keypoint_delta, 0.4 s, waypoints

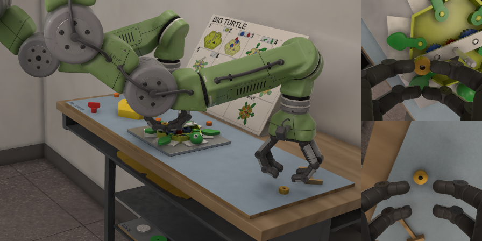R 248 487 1122, 0 100 0, -90 0 44, 27, tips 18 -21 130, 18 21 131, -18 22 131, -18 -21 131. L -15 480 1366, 0 100 0, 99 0 16, 15, tips 18 16 131, 18 -15 131, -18 -7 129, -18 8 128. Base. Camera 522, 2 31 95, 100 -5 0

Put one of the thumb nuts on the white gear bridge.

R500500500496500502504500498t500500500i500500500m500500500r500501500 L487501503483499484518499519t500495497i500509496m500501499r500498500 B500500500
